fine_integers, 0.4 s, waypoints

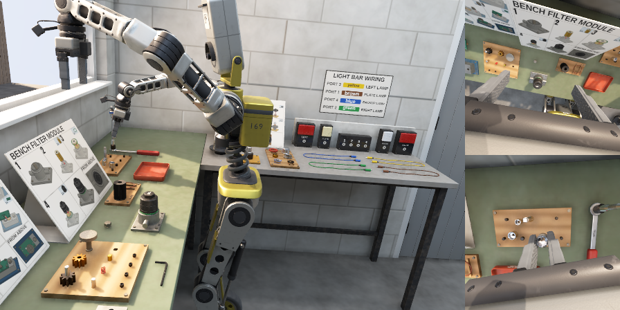R 544 -244 147, 26 5 -97, 19 -98 0, 18. L 486 296 448, 0 0 -100, 0 -100 0, 110. Base. Camera 68 1300 605, -5 -95 -32, -100 2 9
54437,-24369,14713,-30721,-2977,-4095,1795,48614,29603,44828,31406,23,0,11000,0,0,0

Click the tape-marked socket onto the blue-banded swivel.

57993,-33893,24945,-31138,885,-4149,0,48621,29596,44831,31409,24,3,11000,7,-2,1
